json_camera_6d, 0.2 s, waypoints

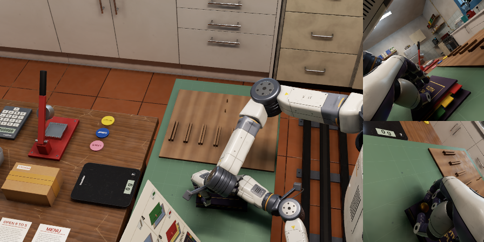R 65 253 1555, 4 70 71, -43 -63 65, 15, tips 17 26 107, 17 67 108, 7 45 63, -10 42 56, -22 42 51. L 174 224 1544, -53 22 82, 59 79 17, 14, tips 15 -33 123, 21 -62 126, 4 -62 125, -12 -63 122, -28 -65 109. Base. Camera 1304, -4 -71 -71
{"right": {"position": [0.065, 0.253, 1.555], "rotation": [-0.901, 0.335, -0.276, -0.432, -0.628, 0.648], "gripper": 0.015, "thumb": [0.017, 0.026, 0.107], "index": [0.017, 0.067, 0.108], "middle": [0.007, 0.045, 0.063], "ring": [-0.010, 0.042, 0.056], "little": [-0.022, 0.042, 0.051]}, "left": {"position": [0.174, 0.224, 1.544], "rotation": [0.609, -0.574, 0.547, 0.588, 0.790, 0.174], "gripper": 0.014, "thumb": [0.015, -0.033, 0.123], "index": [0.021, -0.062, 0.126], "middle": [0.004, -0.062, 0.125], "ring": [-0.012, -0.063, 0.122], "little": [-0.028, -0.065, 0.109]}, "base": [0.000, 0.000, 0.000]}

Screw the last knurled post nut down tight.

{"right": {"position": [0.063, 0.252, 1.558], "rotation": [-0.235, 0.697, -0.677, -0.971, -0.137, 0.195], "gripper": 0.013, "thumb": [0.018, 0.026, 0.107], "index": [0.017, 0.067, 0.108], "middle": [0.007, 0.044, 0.073], "ring": [-0.010, 0.040, 0.065], "little": [-0.021, 0.040, 0.058]}, "left": {"position": [0.173, 0.234, 1.552], "rotation": [0.607, -0.570, 0.553, 0.594, 0.788, 0.160], "gripper": 0.042, "thumb": [0.013, -0.005, 0.126], "index": [0.021, -0.063, 0.126], "middle": [0.004, -0.062, 0.125], "ring": [-0.012, -0.064, 0.122], "little": [-0.027, -0.065, 0.109]}, "base": [0.000, 0.000, 0.000]}
